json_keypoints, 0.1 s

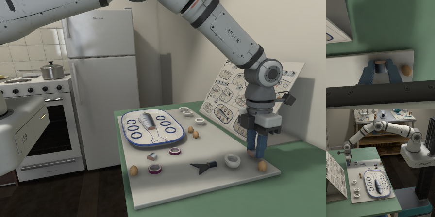R 741 -94 34, 1 0 -100, -3 -100 0, 27. Camera 350 -506 327, 27 92 -29, 95 -29 -4
{"arm": {"points": [739.5, -94.3, 154.4, 741.7, -70.6, 34.5, 740.4, -117.3, 34.3]}}

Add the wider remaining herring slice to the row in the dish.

{"arm": {"points": [737.2, -92.3, 183.0, 739.6, -68.9, 63.1, 737.9, -115.1, 63.0]}}
